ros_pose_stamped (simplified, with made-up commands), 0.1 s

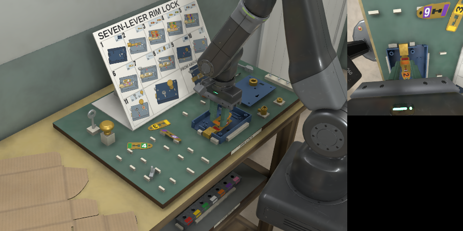R 384 -82 881, 0 0 -100, 98 -20 0, 27. Base. Camera -36 885 1694, 40 -68 -61, -85 -52 2
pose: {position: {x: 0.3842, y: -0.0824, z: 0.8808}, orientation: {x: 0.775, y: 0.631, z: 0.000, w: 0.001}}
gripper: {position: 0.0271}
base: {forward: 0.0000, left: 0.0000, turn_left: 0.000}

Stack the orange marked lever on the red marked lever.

pose: {position: {x: 0.3840, y: -0.0817, z: 0.8684}, orientation: {x: 0.775, y: 0.631, z: 0.003, w: 0.005}}
gripper: {position: 0.0000}
base: {forward: 0.0000, left: -0.0001, turn_left: 0.000}
